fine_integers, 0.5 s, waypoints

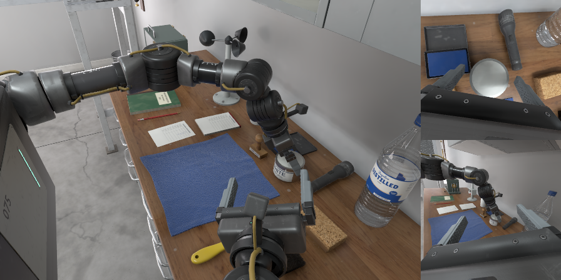R 497 -129 278, 62 78 -7, 74 -56 37, 110. L 752 79 70, 47 -17 -87, -33 -94 0, 110. Camera 280 -379 622, 32 71 -62, 91 -42 0
49746,-12874,27783,-16671,-12298,-18663,11000,75204,7862,6997,29111,-5018,7732,11000

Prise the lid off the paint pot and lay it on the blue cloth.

49720,-12852,27800,-16671,-12300,-18663,11000,75186,7861,7024,29085,-5009,7791,8100
